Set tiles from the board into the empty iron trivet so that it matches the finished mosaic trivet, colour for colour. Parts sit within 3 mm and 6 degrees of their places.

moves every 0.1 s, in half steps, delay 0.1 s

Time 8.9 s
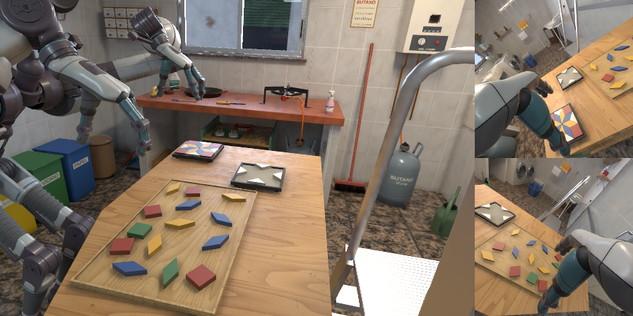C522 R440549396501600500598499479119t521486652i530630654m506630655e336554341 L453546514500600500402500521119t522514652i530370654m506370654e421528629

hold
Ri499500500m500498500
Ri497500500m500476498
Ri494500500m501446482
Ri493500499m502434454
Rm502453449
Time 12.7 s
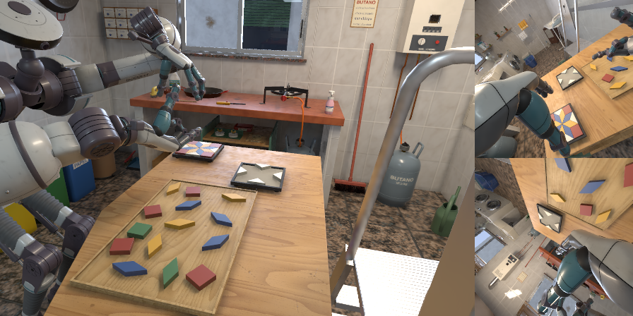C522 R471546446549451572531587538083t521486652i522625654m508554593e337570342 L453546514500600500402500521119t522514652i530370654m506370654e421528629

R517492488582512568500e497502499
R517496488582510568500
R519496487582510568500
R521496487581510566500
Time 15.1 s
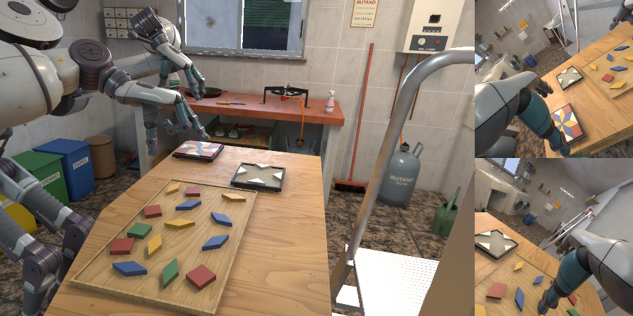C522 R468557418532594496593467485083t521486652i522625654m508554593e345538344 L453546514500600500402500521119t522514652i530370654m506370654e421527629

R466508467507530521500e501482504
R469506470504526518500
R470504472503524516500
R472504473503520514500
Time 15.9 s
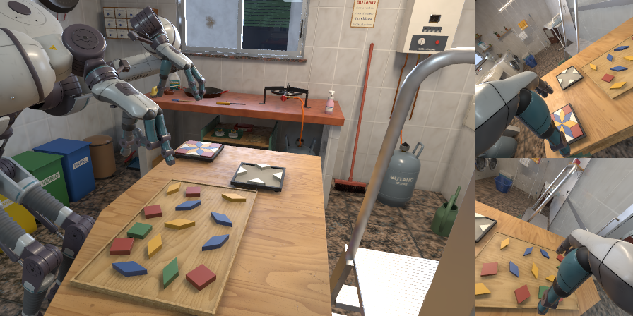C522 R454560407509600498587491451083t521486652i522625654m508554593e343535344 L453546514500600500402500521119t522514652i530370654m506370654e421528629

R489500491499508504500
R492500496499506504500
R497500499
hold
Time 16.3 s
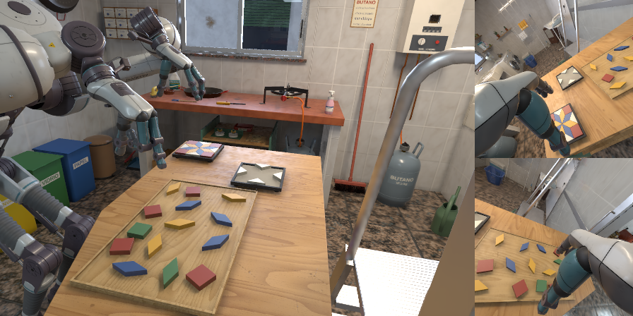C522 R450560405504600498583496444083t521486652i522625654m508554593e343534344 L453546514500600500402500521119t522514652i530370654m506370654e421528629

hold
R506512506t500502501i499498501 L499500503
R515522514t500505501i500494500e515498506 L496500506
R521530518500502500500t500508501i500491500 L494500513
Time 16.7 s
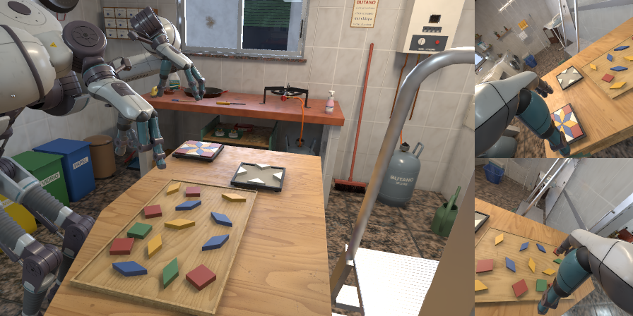C522 R451561405504600498583496444083t521486652i522625654m508554593e344534344 L452546514500600500402500521119t522514652i530370654m506370654e421528629

R521528520t500510501i500491500 L489500518
R520530521500504500500t500511501i500491500 L484500522
R519528519t500508499i500490500 L483500525
R521530518499504498500t500505499i500489497 L482500529
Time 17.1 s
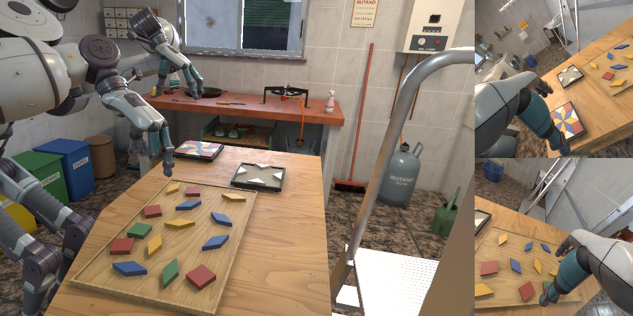C522 R455568409503600498582496443064t522499655i522613655m508554593e349535346 L450546517501600500402501521119t522514652i530370654m506370654e418528633

R521530518t500506499i501489491 L481500532
R521530520498504501500t500509500i502490486 L479500532
R521530518498504501500t500509498i503491484 L477500533
R521530518500504500500t501510492i501497492e528504514 L478500535
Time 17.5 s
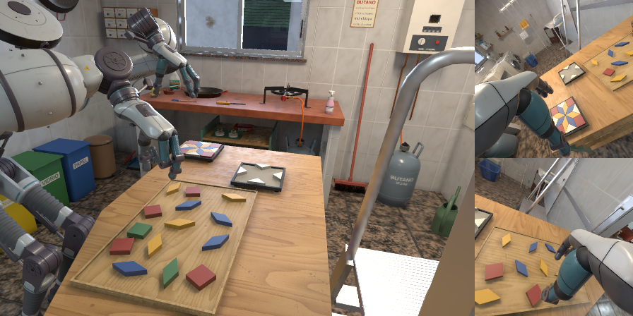C522 R460574413503600497580496440048t522507653i523597645m508554593e355537349 L446546524501600500402501521119t522514652i530370654m506370654e414530639

R521530518t502511484i501498495e525502513 L478500535e467502534
R521528520499504498500t502510482 L477500533
R519530519t500504491 L480498530
R519532519500504500500t500502496 L484502527
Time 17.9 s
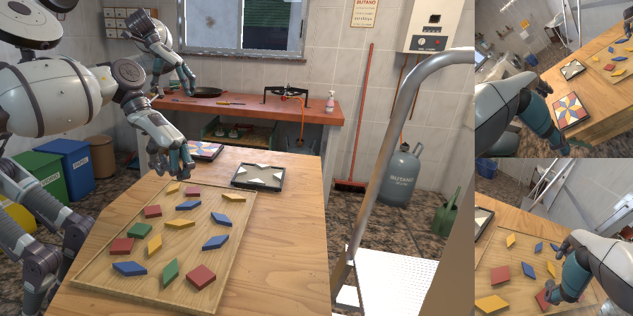C522 R464580417504600497579495438031t524522638i525592635m508554593e361538352 L441546531501600500402501521119t522514652i530370654m506370654e407531646

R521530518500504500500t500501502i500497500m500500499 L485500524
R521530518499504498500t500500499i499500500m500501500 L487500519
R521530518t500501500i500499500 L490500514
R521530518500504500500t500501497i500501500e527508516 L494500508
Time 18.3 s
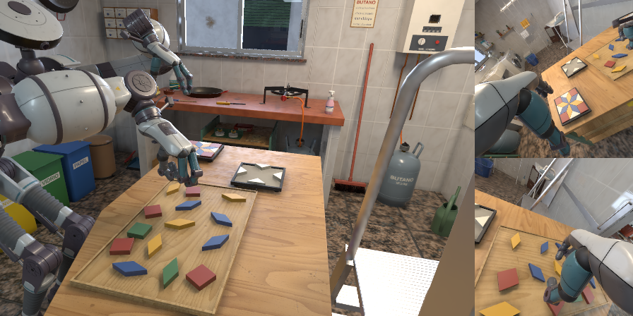C522 R469587421504600497577495436028t524524636i525590635m508554593e367541355 L438546536501600500402501521119t522514652i530370654m506370654e402532650

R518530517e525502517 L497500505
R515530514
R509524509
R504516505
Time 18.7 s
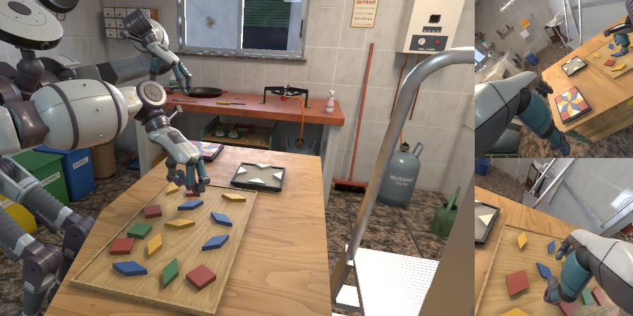C522 R473593424503600497576495435028t524525633i525591635m508555593e372542358 L437546538501600500402500521119t522514652i530370654m506370654e401532651

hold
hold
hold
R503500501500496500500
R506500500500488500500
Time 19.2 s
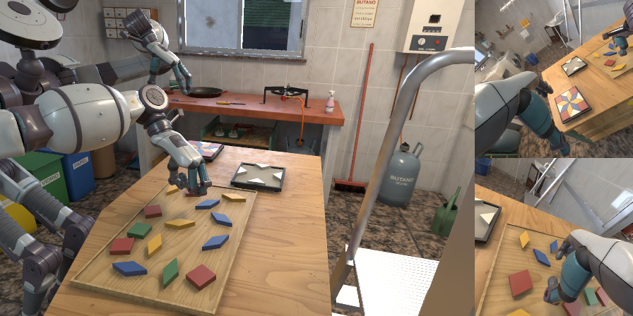C522 R473595425504600497576495435028t524525633i525591635m508555593e373543358 L437546538500600500402500521119t522514652i530370654m506370654e401532651

R506500500500478500500
R506500500500470500500
R506500500500466500500
R508500499502464499500e473502482
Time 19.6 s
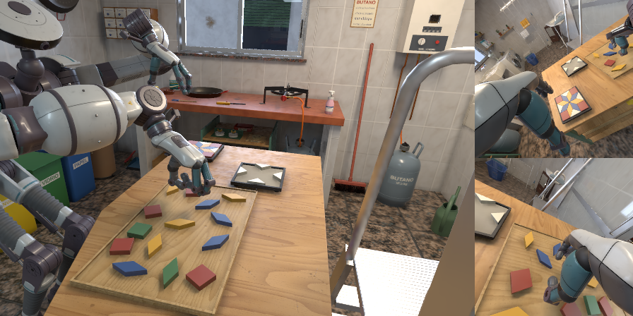C522 R475595425504600497584495447028t524525633i525591635m508555593e370544356 L437547538500600500402500521119t522514652i530370654m506370654e401532651

R509498501501462497500e470500480
R506498500501462497500e468504479
R506498500502462499500
R506500500502462499500
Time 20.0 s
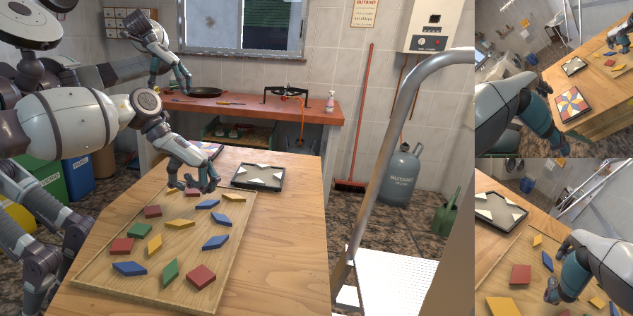C522 R476595425505600497596495471028t524525633i525591635m508555593e365544353 L437546538500600500402500521119t522514652i530370654m506370654e401533651

R506500500502462499500
R508500499502462499500
R508500499503462501500e484504491
R508500499503462501500e487502492
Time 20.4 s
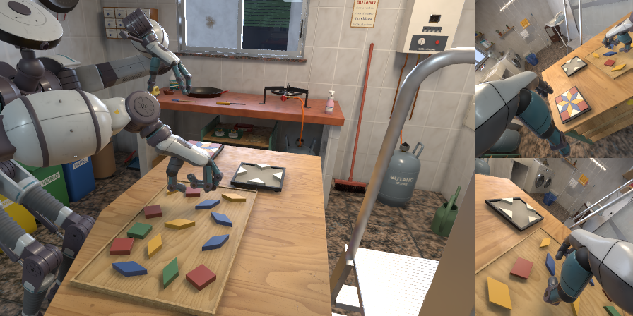C522 R478595426505600499600495499028t524525633i525591635m508555593e361546351 L437547538500600500402500521119t522514652i530370654m506370654e401533651

R508500499502462499500e492502496
R507500502502462499500e495504497
R509500501502464499500
R508502499503464501500
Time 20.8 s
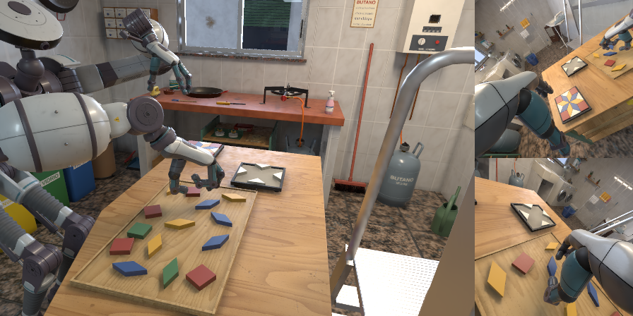C522 R479595426505600500596495527028t524525633i525591635m508555593e359546350 L437546538500600500402500521119t522514652i530370654m506370654e401532651

R508500499503462501500
R508500499502462499500
R507502502502462499500
R507502502500462500500
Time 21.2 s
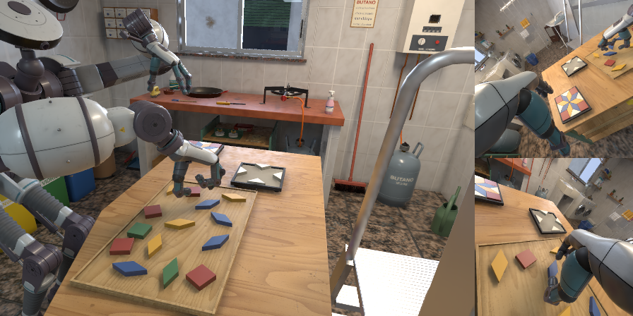C522 R481595426504600502585495552028t524525633i525591635m508555593e361549350 L437547538500600500402500521119t522514652i530370654m506370654e401532651

R509502501501462502500e521508512
R508502499501462502500
R508502499500464500500
R506504500500464500500
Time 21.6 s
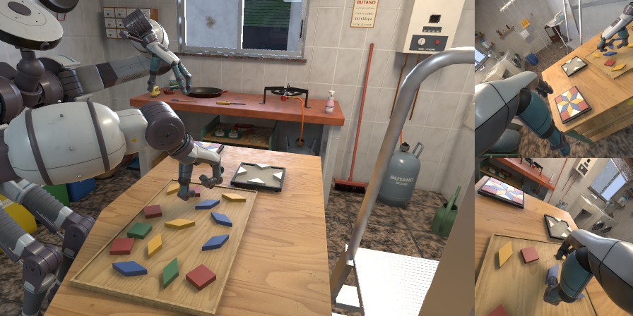C522 R483595426503600504567495574028t524525633i525591635m508555593e365552353 L437547538500600500402500521119t522514652i530370654m506370654e401533651

R507504502501462502500
R507506502501462502500
R507506502500462500500e536506526
R504506501500462500500
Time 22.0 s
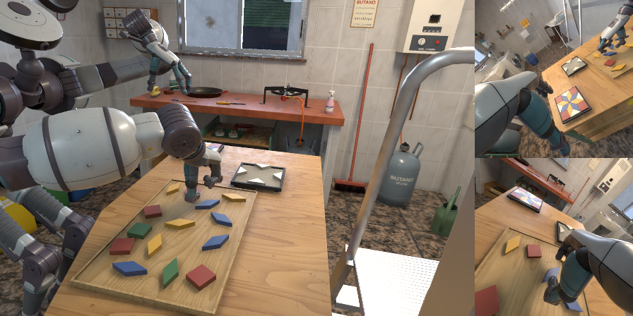C522 R484596427502600505544495590028t524525633i525591635m508555593e371556357 L437546538501600500402500521119t522514652i530370654m506370654e401533651

R504504501499462503500
R504508501499464503500 L500500500
R504508501498464501500
R504508501500464500500
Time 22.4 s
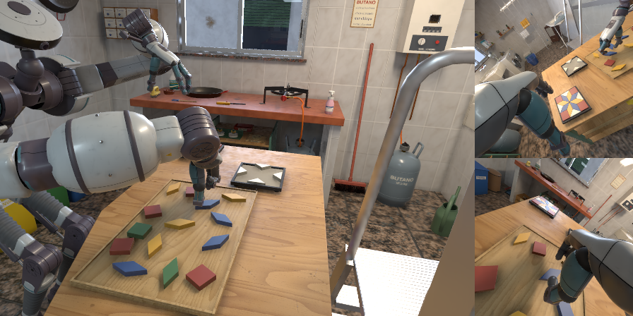C522 R485597427501600505517495598028t524525633i525591635m508555593e379557363 L437546538500600500402500521119t522514652i530370654m506370654e401532651

R503506501499468503500e533496531
R501508502499476503500
R500508500498486501500
R500510500498494501500
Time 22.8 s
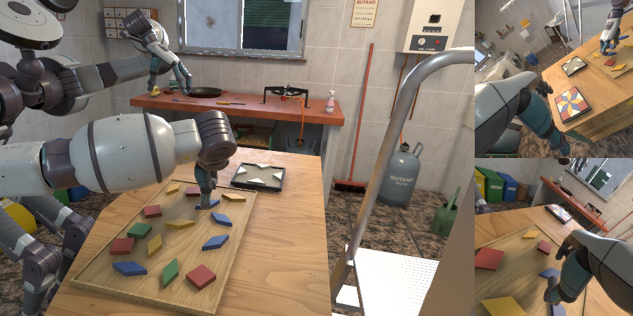C522 R485599427499600505494495600028t524525633i525591635m508555593e386558369 L437546538500600500402500521119t522514652i530370654m506370654e401532651

hold
hold
R500500500500500500500
hold
hold
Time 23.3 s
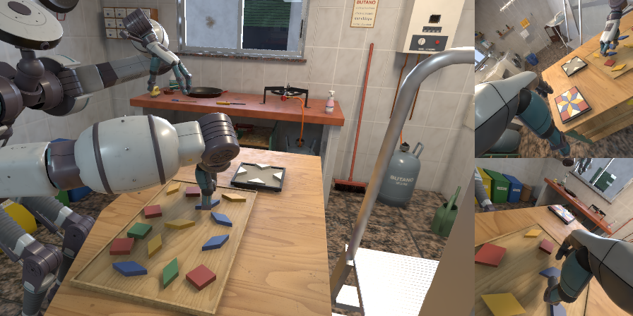C522 R485600427499600505491495600028t524525633i525591635m508555593e386558369 L437546538500600500402500521119t522514652i530370654m506370654e401532651

R502502499
R502504499
R502506499501500497500
R502506499
R500508500500500500500
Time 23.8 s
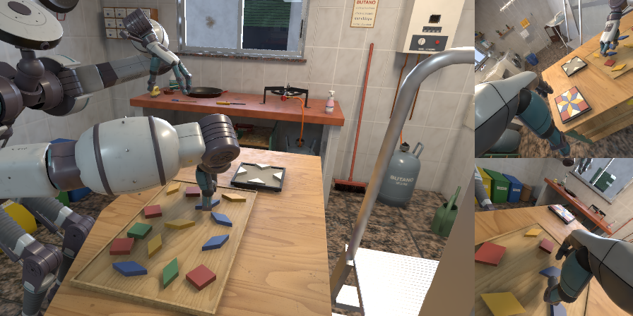C522 R486601427500600505491495600028t524525633i525591635m508555593e386559369 L437546538500600500402500521119t522514652i530370654m506370654e401532651

R500510500
hold
hold
hold
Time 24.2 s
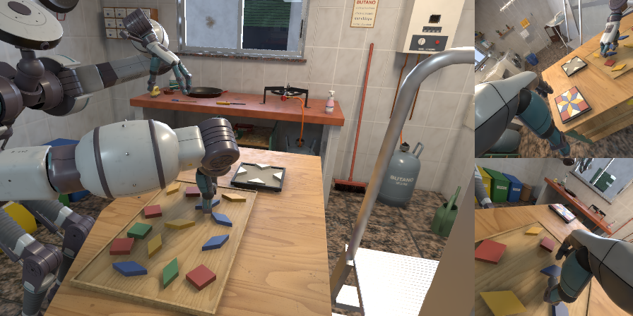C522 R486603427500600505491495599028t524525633i525591635m508555593e386560369 L437546538500600500402500521119t522514652i530370654m506370654e401533651

R500500500
R500504500
R500510500
R500512500
R500512500
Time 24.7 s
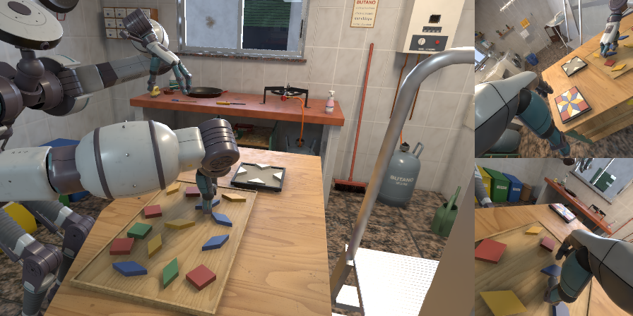C522 R486604427500600505491495599028t524525633i525591635m508555593e386560369 L437546538500600500402500521119t522514652i530370654m506370654e401532651

R500512500
R500512500
R500512500
R500500500
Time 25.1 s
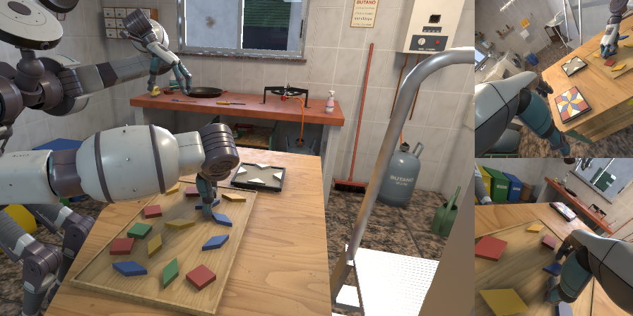C522 R486606427500600505491495600028t524525633i525591635m508555593e386561369 L437546538500600500402500521119t522514652i530370654m506370654e401532651

hold
hold
hold
hold
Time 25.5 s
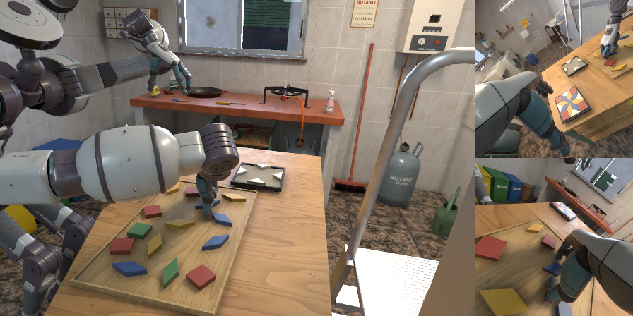C522 R486606427500600505491495600028t524525633i525591635m508555593e386561370 L437546538500600500402500521119t522514652i530370654m506370654e401533651

hold
R500498500
R499494498500502500500t500502500i500499500
R499492498i500498500m500499499
R499494498t501505499i501495499m500499496
Rt500501500i500499500m500499500
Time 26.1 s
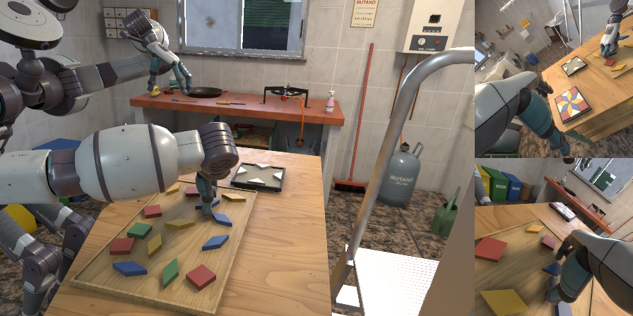C522 R486605426500600505492495600027t524526633i525591635m508555593e386561369 L437546538500600500402500521119t522514652i530370654m506370654e401532651

Ri500499500m500500501
R500500500t500503501i500497501
Rt500507501i501493501
Rt500510500i501490500
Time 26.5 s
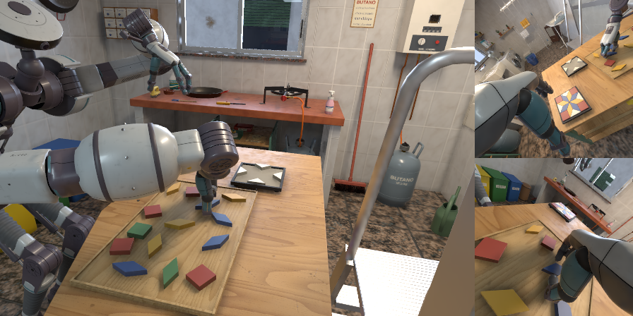C522 R486604426500600505492495600021t524529633i525586635m508554593e386561369 L437546538500600500402500521119t522514652i530370654m506370654e401532651

Rt500510500i501495500
Ri500495500
Rt500495499i500498499
Rt501496498i501495497m500500497
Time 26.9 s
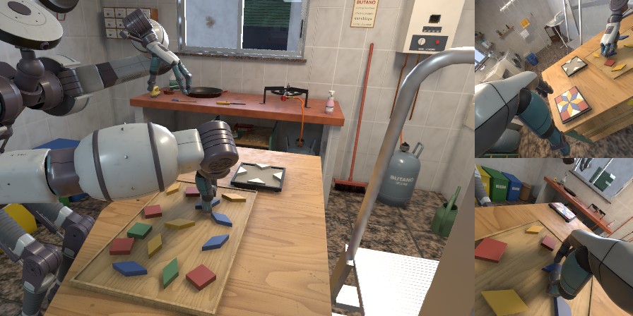C522 R485604426500600505492495600010t524537634i526581636m508554593e386561369 L437546538500600500402500521119t522514652i530370654m506370654e401532651

Rm500499496
Rt500502499i500496499m500500496
Ri500497500m500500496
Rt500504499i501496499
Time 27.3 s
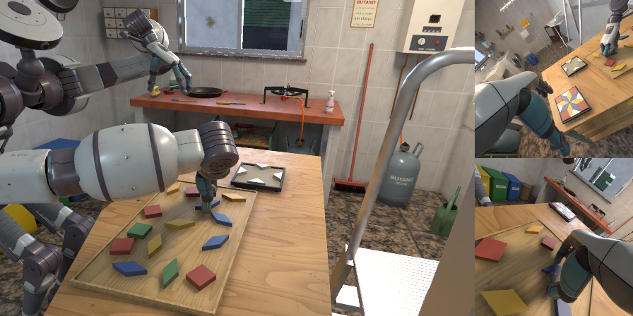C522 R486604426500600505492495600012t525533633i526578634m508554588e386561369 L437546538500600500402500521119t522514652i530370654m506370654e401532651

Rt500504499i501494499m500500497
R500498500t500505498i501493498m500500497
R500484500m500501497
R501470502t500506497i501492496m500501497
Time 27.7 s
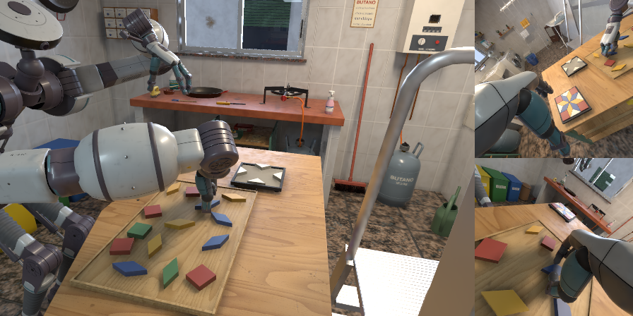C522 R485604426500600505492495600011t525534634i526578636m508554584e386561369 L437546538500600500402500521119t522514652i530370654m506370654e401532651

R504462505500504500500
R507464508500510500500t500507497i502491496m500501497
R513470515500518500500e499482498
R519478519500526500500e496482495
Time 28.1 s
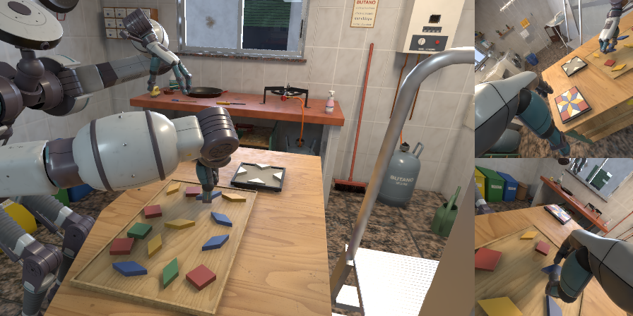C522 R487596427500600505497495600012t525534634i526578636m508556581e386558369 L437546538500600500402500521119t522514652i530370654m506370654e401532651

R523484524500532500500
R525488523499536498500
R525490525501536497500m500500499
R525492525501538497500
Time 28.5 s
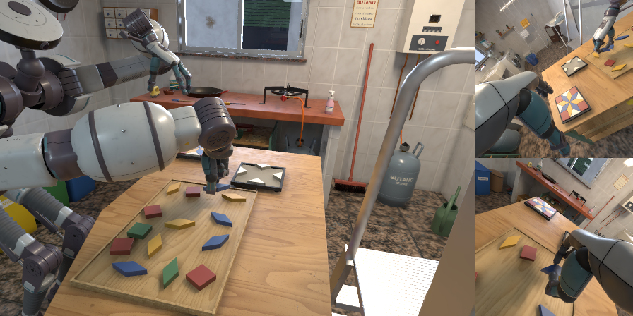C522 R492593432501600504521496598012t525534634i527578636m508556580e386555369 L437546538500600500402500521119t522514652i530370654m506370654e401533651

R525496525502538499500e491490492
R525496525499538498500e494484494
R525498525499536498500e497484497
R525498525501536497500e497484497
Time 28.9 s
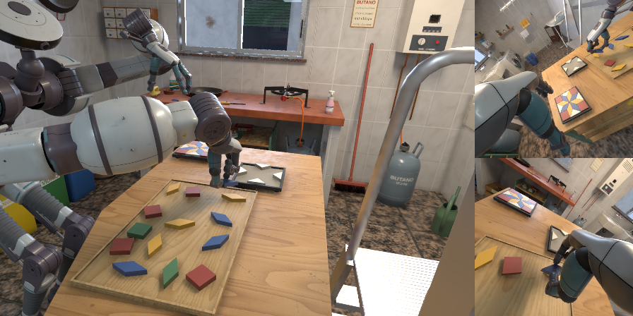C522 R497592438502600504547496588012t525535634i527578636m508556579e385553368 L437547538500600500402500521119t522514652i530370654m506370654e401533651

R526500527501538497500
R525500525499538498500
R526500527499536498500
R526500527499538498500
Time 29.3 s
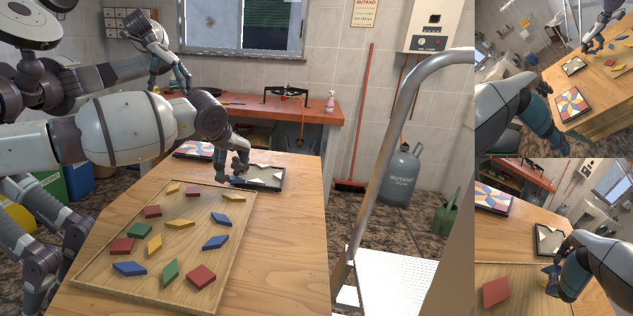C522 R503592443503600503569496572012t525535634i527578636m508556579e386549368 L437546538500600500402500521119t522514652i530370654m506370654e401533651

R526500527499538498500
R526500527499538498500e514472516
R526500527499536498500e512470517
R526500527499536498500e518470523
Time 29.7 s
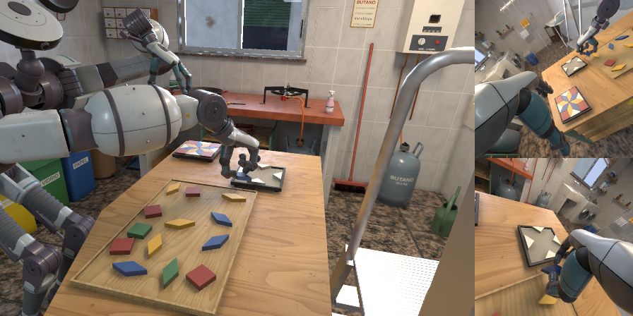C522 R509592449504600502586495551012t525535634i527578636m508556579e389545371 L437546538500600500402500521119t522514652i530370654m506370654e401533651

R526502527499538498500
R526500527499538498500
R526502527499538498500
R525502525499538498500
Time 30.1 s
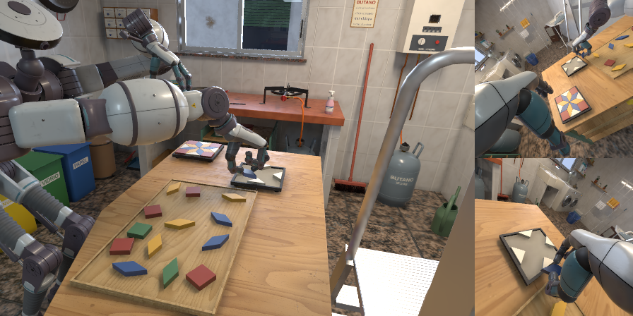C522 R514592454505600502596495526012t525535634i527578636m508556579e393539377 L437546538500600500402500521119t522514652i530370654m506370654e401532651

R526504527497538499500
R528504527497538499500e533482548
R526506527497536499500e534482552
R525506525497536499500e532486553
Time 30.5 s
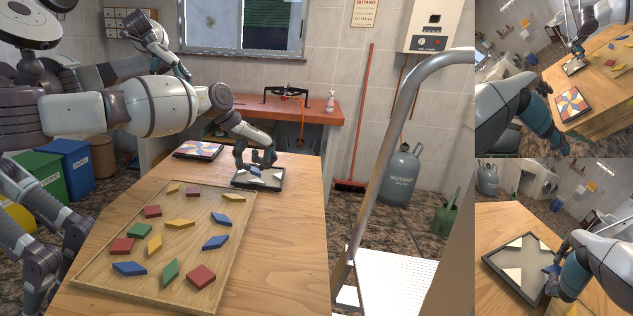C522 R520593460505600500600495498012t525535634i527578636m508556579e400537386 L437547538500600500402500521119t522514652i530370654m506370654e401532651

R525510525497532499500
R523514524497526499500
R516520518500516500500
R512522511500508500500i501490495m500500499
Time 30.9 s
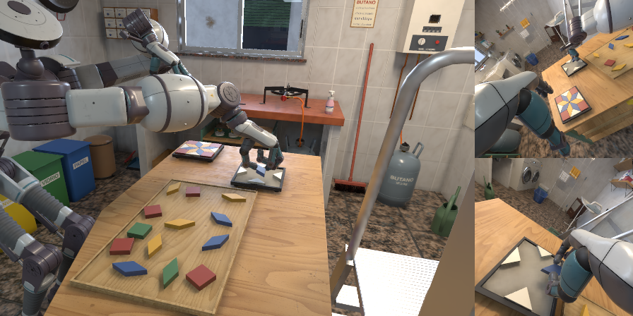C522 R525595465505600499597495478012t525535634i527578636m508556579e406535396 L437547538500600500402500521119t522514652i530370654m506370654e401532651

hold
R500504500
hold
hold
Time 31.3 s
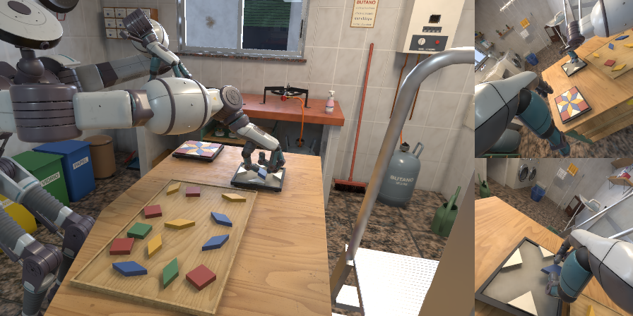C522 R526598466505600499597495476012t525534634i526578636m509556578e408537399 L437546538500600500402500521119t522514652i530370654m506370654e401532651

R500502500
R504504501499500498500
R506506500
R504508501
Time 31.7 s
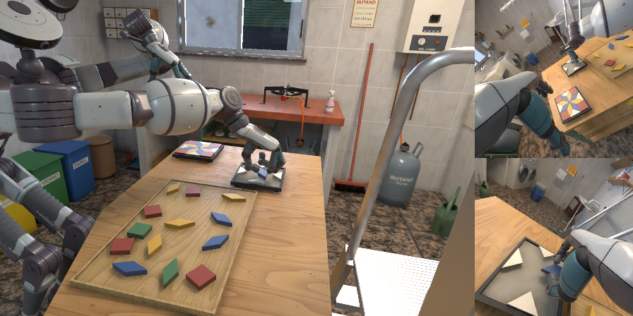C522 R527598466506600498597494476012t525534634i526578636m509556578e408537399 L437546538500600500402500521119t522514652i530370654m506370654e401532651

R500508500
R500508500
R500508500
R497508499
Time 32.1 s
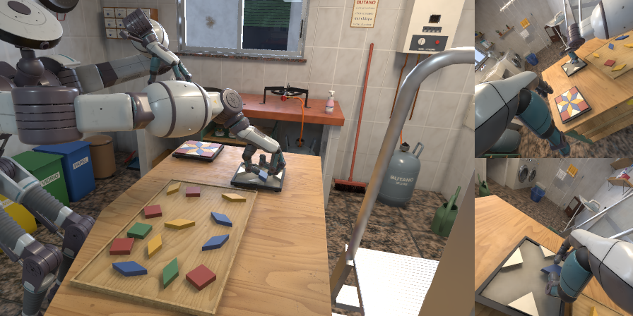C522 R527600466506600498597494476012t525534634i526578636m509556578e408538399 L437546538500600500402500521119t522514652i530370654m506370654e401532651

R497506499
R497508499
R499510498
R499510498
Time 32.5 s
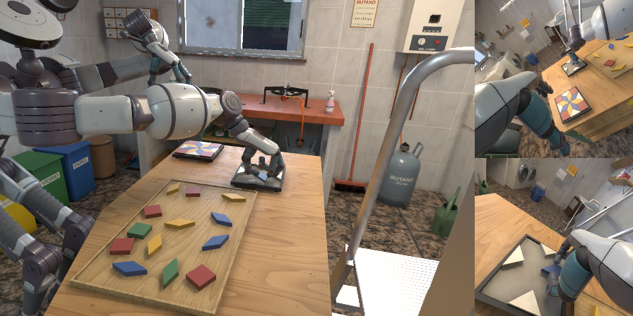C522 R526602465506600498597494476012t525534634i526578636m509556578e408539398 L437546538500600500402500521119t522514652i530370654m506370654e401532651

R500506500e500498500
Re501492502
hold
hold
